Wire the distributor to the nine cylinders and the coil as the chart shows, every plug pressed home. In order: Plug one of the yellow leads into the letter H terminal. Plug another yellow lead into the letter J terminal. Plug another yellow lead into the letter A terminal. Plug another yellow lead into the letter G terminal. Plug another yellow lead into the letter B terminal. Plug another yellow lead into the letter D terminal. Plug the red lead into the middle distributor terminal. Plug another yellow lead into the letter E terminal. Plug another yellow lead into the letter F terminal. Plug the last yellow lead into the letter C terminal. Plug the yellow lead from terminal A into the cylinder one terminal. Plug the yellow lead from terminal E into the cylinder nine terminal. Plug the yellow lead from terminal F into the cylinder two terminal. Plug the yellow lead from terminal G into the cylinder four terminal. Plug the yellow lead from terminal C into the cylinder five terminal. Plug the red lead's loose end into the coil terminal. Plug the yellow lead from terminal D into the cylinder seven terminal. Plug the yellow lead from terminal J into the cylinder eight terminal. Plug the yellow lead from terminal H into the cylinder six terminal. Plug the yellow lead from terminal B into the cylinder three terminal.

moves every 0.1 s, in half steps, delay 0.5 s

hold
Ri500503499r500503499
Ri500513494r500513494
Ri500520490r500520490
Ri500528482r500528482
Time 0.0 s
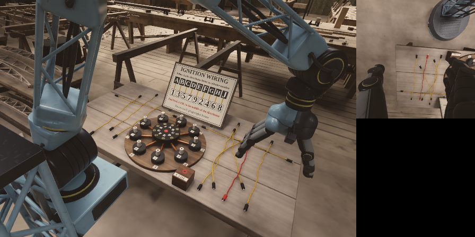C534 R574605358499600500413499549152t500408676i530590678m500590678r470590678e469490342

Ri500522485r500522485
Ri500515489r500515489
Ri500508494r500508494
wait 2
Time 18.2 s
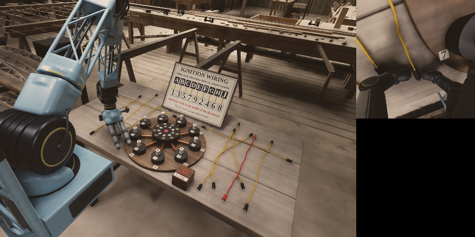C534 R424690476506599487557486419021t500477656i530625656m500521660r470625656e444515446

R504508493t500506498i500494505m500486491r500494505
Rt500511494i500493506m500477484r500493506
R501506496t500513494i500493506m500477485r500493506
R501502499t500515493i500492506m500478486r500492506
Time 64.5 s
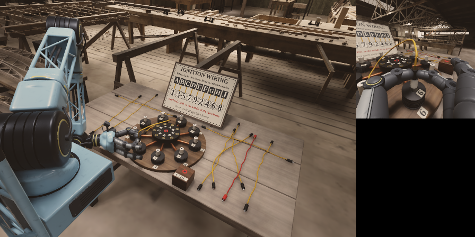C534 R462665445599500512512500401005t500483659i530595676m500511661r470594677e395553464

R504500499497500523500t500493499i500515492m500508499r500516491e540444489
R503498500497500528500t500491500i500517491m500511499r500520488
R503498500495500532500t500494499i500517490m500508499r500520487
R503498500495500538500t500497500i500515490r500515490
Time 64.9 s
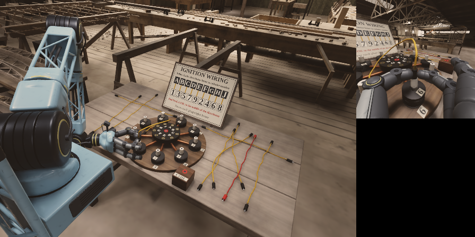C534 R462666445599502512512500401008t500482659i530595676m500513661r470594677e395552464

R504500501495500544500i500513490r500510493
R506498500493500548500i500510492r500507494
R506498500493500551500r500503497
R504498501493500551500r500504496
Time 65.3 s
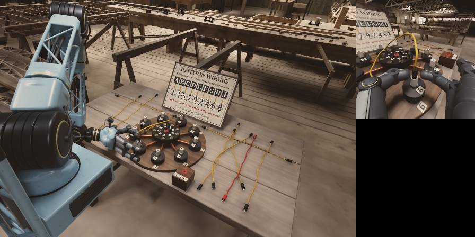C534 R462666445598518512512500401021t500476658i530606671m500520660r470606670e402540461

R504498501492498552500r500503497
R506498500492498552500t500501500i500501499
R506498500493500554500r500503497
R506500500493500551500r500503497
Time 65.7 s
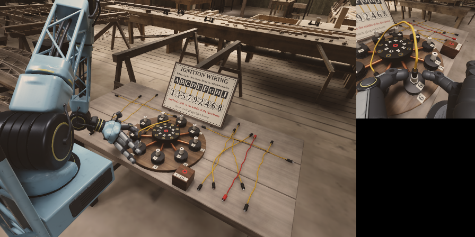C534 R463667445588547511512500401029t500473658i530622659m500525660r470621660e418520453

R504500501493500551500r500503497
R504498501493500548500r500503497
R506498500495500544500r500503497
R506500500496500537500
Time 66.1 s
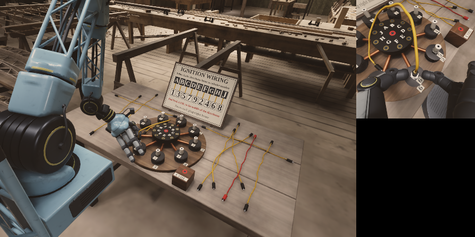C534 R463667445562578507512500401029t500473658i530624657m500525660r470619662e437501436

R504502501497500531500r500505496
R503500503497500528500r500506495
R504500501497500525500e576508463
R504502499498500521500r500505496
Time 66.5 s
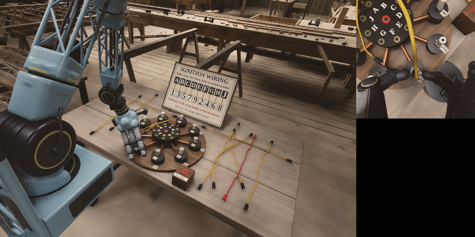C534 R463667445532595503512499401028t500473658i530625657m500525660r470616664e451489420

R501504501498500518500r500505496
R500502500498500513500r500505496
Rr500503497
hold
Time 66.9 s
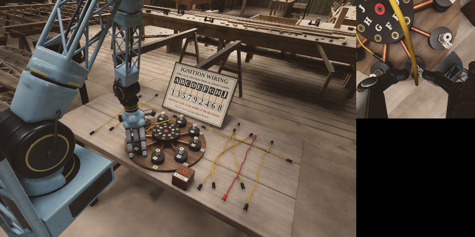C534 R462667445511599501512500401028t500473658i530625657m500525660r470618662e463488411

hold
R499500499t500501500m500499500
R497498497t500504500m500495500
R496498499t500505500
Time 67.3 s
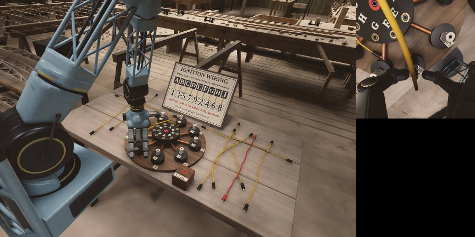C534 R463667445500600500512500401028t500473658i530625657m500525660r470623659e476490405

Rm500495500
R500500500t500504500m500495500
Rm500495500
Rt500503500m500495500
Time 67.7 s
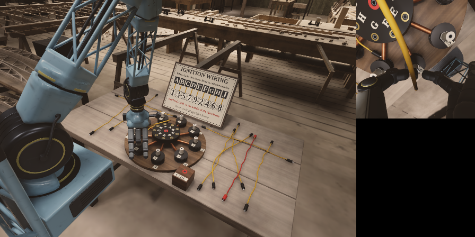C534 R462667445500600500512500401027t500474658i530625657m500524660r470624657e477490405

Rt500504500m500495500
Rt500499500m500495500
Rt500502498i500499501m500496498
Rt500508494i500494505m500486491r500495505
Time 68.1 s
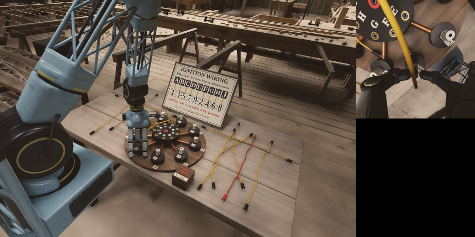C534 R462667445500600500512500401016t500478658i530625657m500518660r470624657e477490404

Rt500515490i500493506m500478484r500493506
Rt500517490i500492506m500475483r500493506
Rt500517491i500492506m500475484r500492506
Ri500492506r500492506
Ri500492505m500474483r500492506
R500494500i500492505r500492505
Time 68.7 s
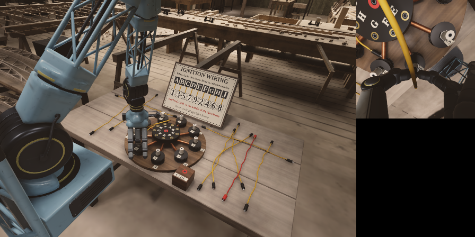C534 R462667445500600500512500401011t500480658i530624657m500514660r470624657e477490404

R500492500i500492505r500492505
R500488500i500492505r500493504
R500484500i500492505r500493504
R500478500i500492504r500494503
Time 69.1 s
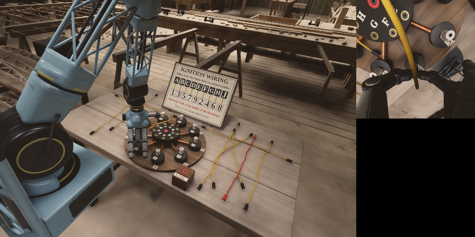C534 R462667445500600500512500401008t500482657i530614666m500513659r470614665e477490405

R500476500
R501482501500498500500i500496502r500496502
R503490503500494500500
R507490510500482500500i500498501m500473481r500496501
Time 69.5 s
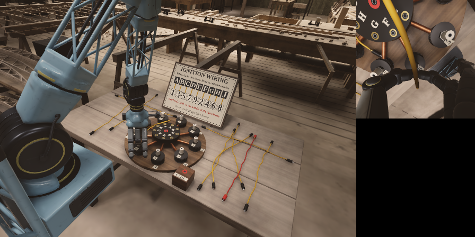C534 R462667445500600500512500401008t500482657i530604672m500513660r470605671e477490404

R510486516500468500500
R512482521500458500500
R515482527500452500500e533512479
R518480533499444501500e537516478
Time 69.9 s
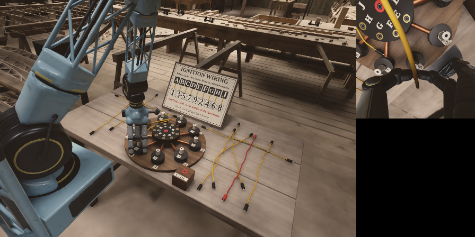C534 R462662445500600500513500401007t500483657i530597675m500513660r470599675e477488400

R521478539500438500500e544520477
R523476539500436500500e550524477
R525478540500434500500e550528480
R523480544500432500500e547532482
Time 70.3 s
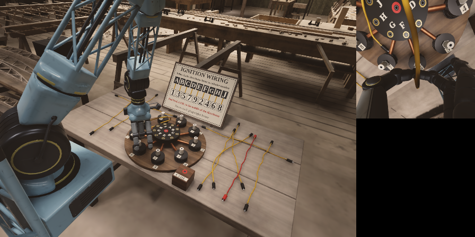C534 R464659448500600500534500406007t500483657i530595676m500513660r470595676e482488396

R523480544500432500500e546534487
R525482543500432500500e544534491
R523484541500434500500
R523488541500434500500
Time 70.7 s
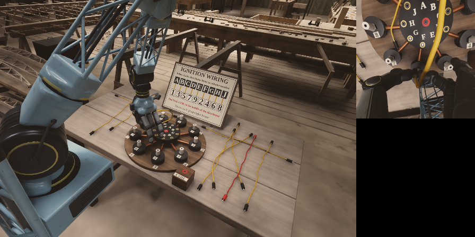C534 R468655456500600500571500430007t500483657i530595676m500513660r470595676e491492391

R523490541500432500500
R523496539500434500500
R519500537500436500500
R518506533500440500500
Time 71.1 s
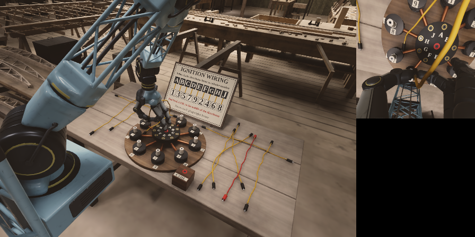C534 R474650465500600500596500474007t500483657i530595676m500513660r470595676e501499388

R515512527500448500500
R512518521500456500500
R508524517501462499500
R505530511501472499500
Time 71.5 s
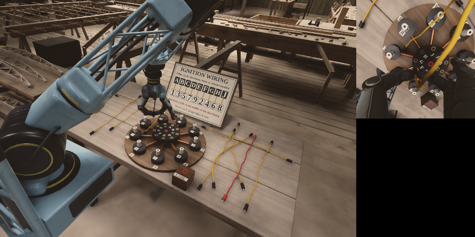C534 R479648474500600500597500523007t500483657i530595676m500513660r470595676e510509388

R504534507500482500500
R503534503500492500500
R501532501t500515492r500499501
R499526501
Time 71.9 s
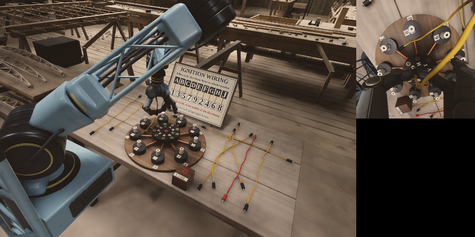C534 R482650480500600500583501556007t500483657i530595676m500513660r470595676e516518390

R500520500
R500512500
R500508500
R500504500
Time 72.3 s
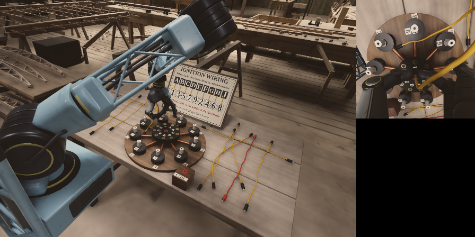C534 R483658482500600499571501571007t500483657i530595676m500513660r470595676e519525393

R500504500
hold
hold
hold
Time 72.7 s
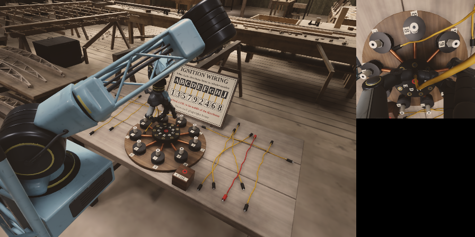C534 R483662482500600500571500571007t500483657i530595676m500513660r470594676e519527395

R499506499504500499500
R497512497507500496500
R497516497
R499516499504498499500
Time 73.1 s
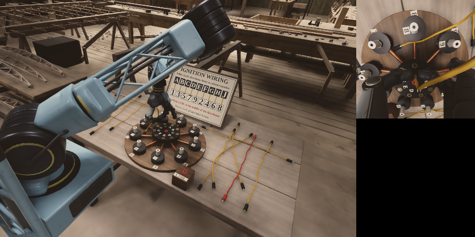C534 R483663482500600500571500571007t500483657i530595676m500513660r470594676e519528395

R500514500
R500508500
R499508501
R500512500t500514492m500473480
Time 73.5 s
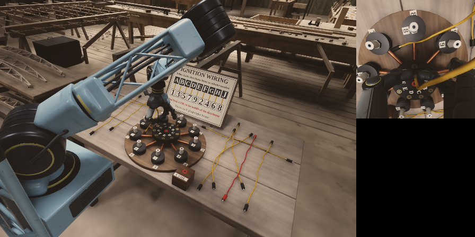C534 R483665482502600503571497571007t500483657i530595676m500513660r470594676e519527395

R500514500
R500516500
R500518500
R500518500
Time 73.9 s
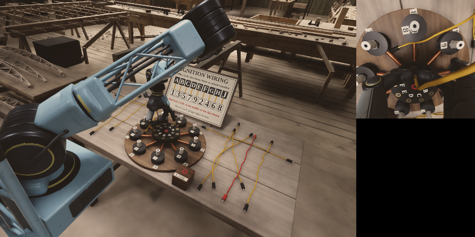C534 R483667482502600504570496571007t500483657i530595676m500513660r470594676e519528395

R500514500
hold
R500512500
hold
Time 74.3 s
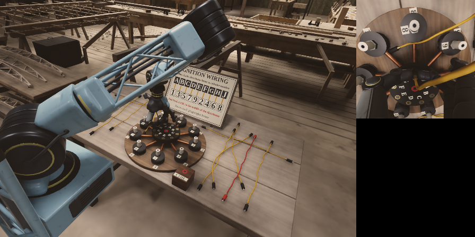C534 R483669482502600504570496571008t500482657i530595676m500513659r470594676e520529396

hold
R499504499
R499500499
R499498499
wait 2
R499496499
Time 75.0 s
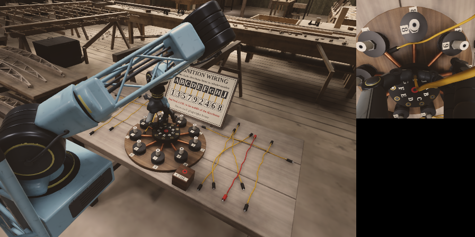C534 R483670482502600504570496571008t500482656i530595676m500513659r470594676e520530397

R499494499
R499490499
R497484500
R499478501
R500472500
R499462499
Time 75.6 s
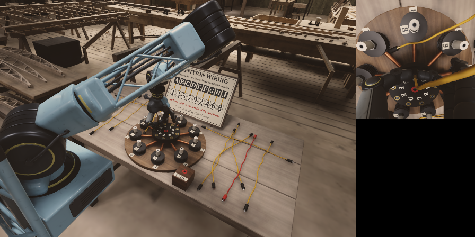C534 R483670482502600504570496571008t500482657i530595676m500513659r470594676e520530396

R499456499
R497444500
R494434497
R492420497
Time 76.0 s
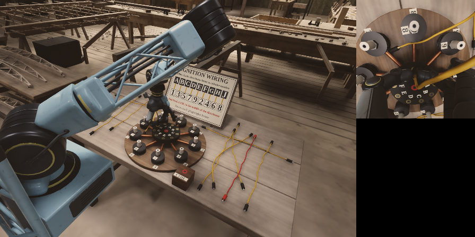C534 R483667482502600504570496571008t500482657i530595676m500513659r470594676e519528396

R489406497
R485394495497502500500
R482384495496502499500
R480380494494502497500e457434470
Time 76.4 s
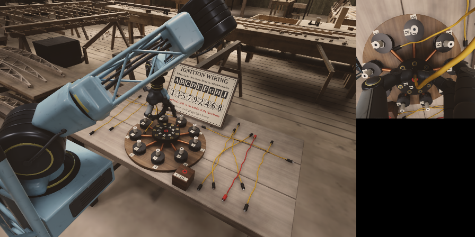C534 R482656482502600505570495571008t500482657i530595676m500513659r470594676e518523392

R480378494493504496500
R482376495492506494500
R480376497492508494500
R480376497490508493500
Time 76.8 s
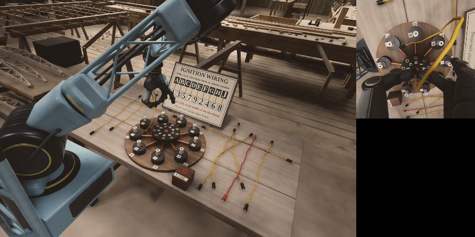C534 R480635481502600504571496570008t500482657i530595676m500513659r470594677e513512384

R482376495487510493500
R482380493486510491500e439454500
R482384490485510490500e438456502
R481388480485510490500e442458498
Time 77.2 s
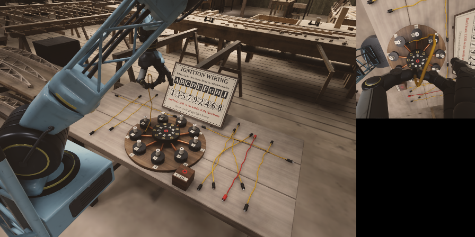C534 R476609480506600500573495568008t500482657i530595676m500513659r470594677e503498378

R481396469486510491500e445460489
R484402457486512491500e444462482
R482410456486512491500
R482430484486510491500
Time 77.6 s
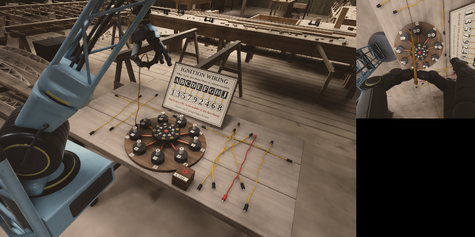C534 R472583478512599492577496564008t500482657i530595676m500513659r470594677e492487375

R486456514486508494500
R491482548489506497500e516530574
R492496564492504497500e522542590
R492502572493504496500
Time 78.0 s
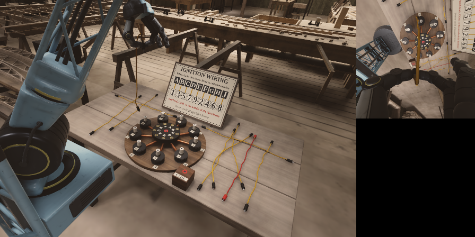C534 R468561471517597482582496558008t500482657i530595676m500513659r470594677e479478372

R489504580494504497500
R486506589494502497500
R488508595
R487510602
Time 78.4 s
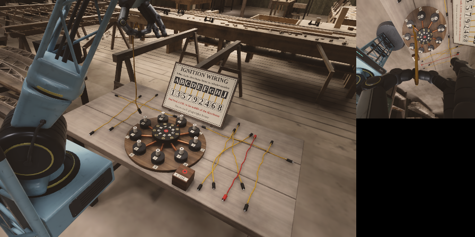C534 R465553475520594473584498554008t500482657i530595676m500513659r470594677e476478379

R487510607
R490514604503498500500e460552594
R494522595504496501500e465546576
R507536565508496503500e491536545
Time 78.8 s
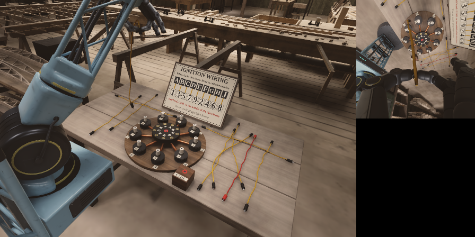C534 R463553493521593468586499552008t500482657i530595676m500513659r470594677e477488400

R523556536510494504500e518524513
R541578511511492506500
R551594495513492507500
R557606487514490509500
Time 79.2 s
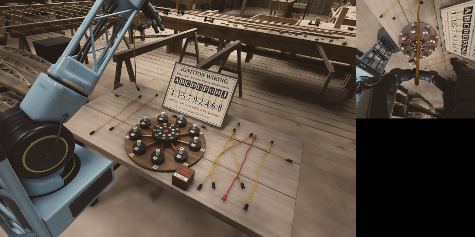C534 R460556515520593468585499552008t500482657i530595676m500513659r470594677e471501422

R558608483514490509500
R548604478513490510500
R539602471514490512500t500514493m500473479
R528604462514490512500
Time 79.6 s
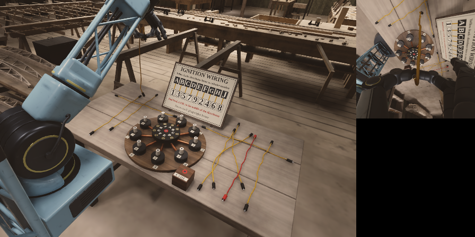C534 R465570522518595474583499556008t500482657i530595676m500513659r470594677e473507427

R519606454514492512500
R512608446513492510500
R510610444511492512500
R510610444510492510500
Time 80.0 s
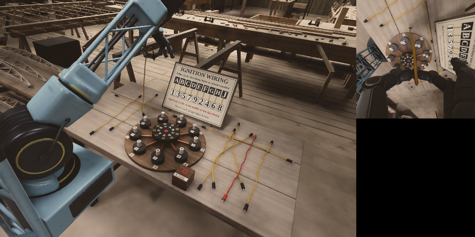C534 R476593518514598483579499562007t500482657i530595676m500513659r470594677e488510419

R510608444508494509500
R507596441507496507500e540520461
R508578436506496506500
R510558429
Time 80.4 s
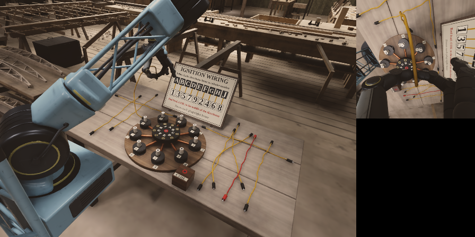C534 R479616508507599493574499567007t500482657i530595676m500513659r470594677e502514408

R508546431501498504500
R508542448
R506544466
R503548483
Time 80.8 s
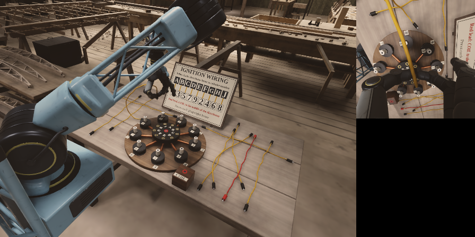C534 R481638496502600499571499570007t500482657i530595676m500513659r470594677e512520399

R500548492
R501546496
R501538499
R500522500
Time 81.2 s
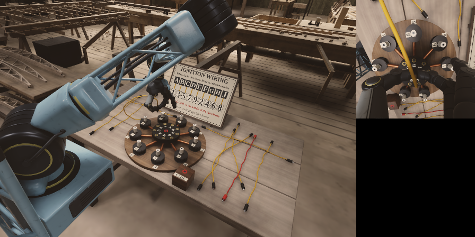C534 R482648483500600500570500571008t500482657i530595676m500513659r470594677e518521390

hold
hold
hold
R500508500
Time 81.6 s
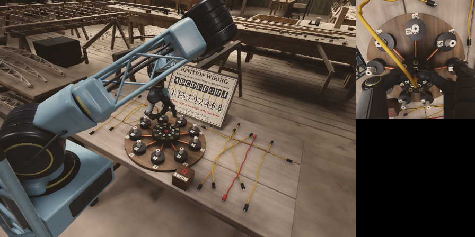C534 R483658482500600500570500571008t500482657i530595676m500513659r470594677e520526392

R500514500
R500514500
R500508500
R500504500
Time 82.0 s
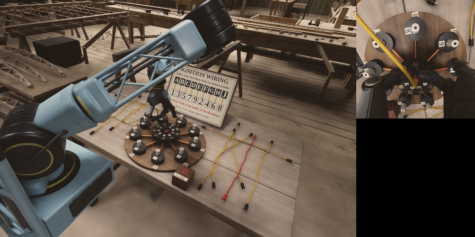C534 R483660482500600500570500571008t500482657i530595676m500513659r470594677e520527393

R500502500
R500502500
hold
hold
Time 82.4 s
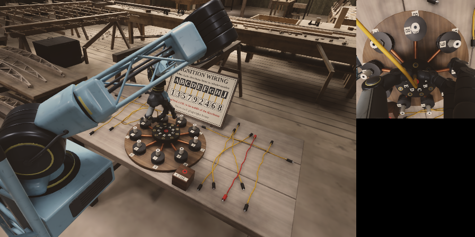C534 R483662482500600500570500571008t500482657i530595676m500513659r470594677e520529394

hold
R501506501506500500500
R501512501508500500500
R500516500508500500500
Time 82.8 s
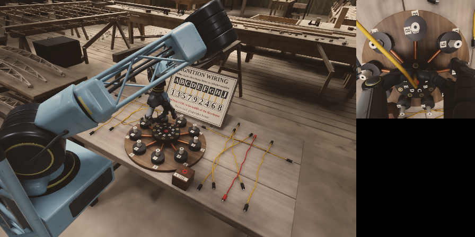C534 R482663482500600500570500571008t500482657i530595676m500513659r470594677e521529394

R499516501
R499512501
R499508501
R500510500
R500512500
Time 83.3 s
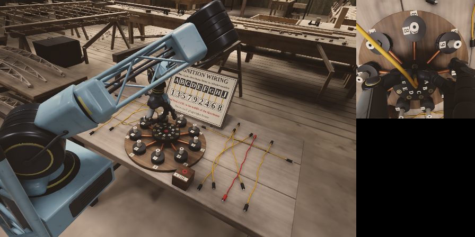C534 R483665482500600503570498571008t500482657i530595676m500513659r470594677e521529393

R500514500
R500516500
R500518500
R500518500
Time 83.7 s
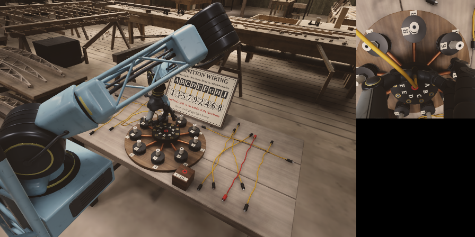C534 R482667482500600505570497571008t500482657i530595676m500513659r470594677e522530394

R500514500
R500512500
hold
hold
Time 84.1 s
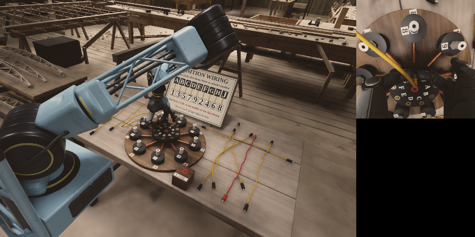C534 R483669482500600505570497571008t500482657i530595676m500513659r470594677e522532394

hold
hold
R500504500
R500498500
hold
